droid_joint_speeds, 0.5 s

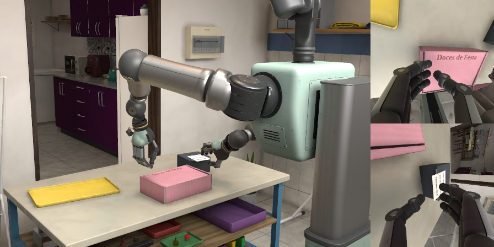R joints 62 43 -97 115 -4 -79 104, 611 -148 949, 83 -12 -54, 54 -8 84, 30, tips 0 -24 145, 23 23 146, 0 23 146, -23 23 146. L joints 107 30 -126 82 -52 26 -122, 619 170 985, 0 -25 -97, 2 -97 25, 4, tips 0 11 145, 23 -10 146, 0 -10 147, -23 -10 146. Torso joints 800. Base. Camera -703 1094 1484, 75 -63 -21, -64 -77 1

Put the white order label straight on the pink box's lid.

[0.01, -0.03, -0.01, -0.13, 0.02, 0.10, -0.01, 0.76, 0.000, 0.000, 0.000, 0.000, 0.000, 0.000, 0.000, 0.000, 0.000, 0.000, 0.000, 0.000, 0.00, 0.00, 0.00, 0.00, 0.00, 0.00, 0.00, 0.97, 0.000, 0.000, 0.000, 0.000, 0.000, 0.000, 0.000, 0.000, 0.000, 0.000, 0.000, 0.000, 0.000, 0.000, 0.000, 0.000]
